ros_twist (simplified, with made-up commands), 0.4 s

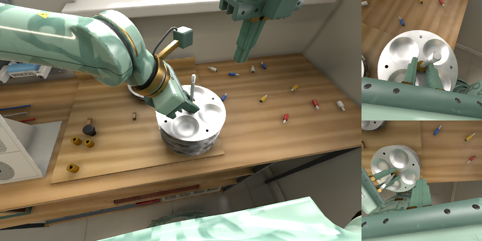R 417 -171 273, 0 0 -100, 18 -98 0, 0. L 401 -76 161, 11 -60 -79, -98 -18 -1, 19. Base. Camera 180 -12 438, 54 -9 -84, -17 -99 0

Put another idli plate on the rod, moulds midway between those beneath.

right_twist: {linear: {x: 0.000, y: 0.000, z: 0.000}, angular: {x: 0.00, y: 0.00, z: 0.00}}
right_gripper: {position: 0.000}
left_twist: {linear: {x: 0.001, y: 0.000, z: -0.001}, angular: {x: 0.00, y: 0.00, z: 0.00}}
left_gripper: {position: 0.034}
cmd_vel: {linear: {x: 0.000, y: 0.000}, angular: {z: 0.000}}
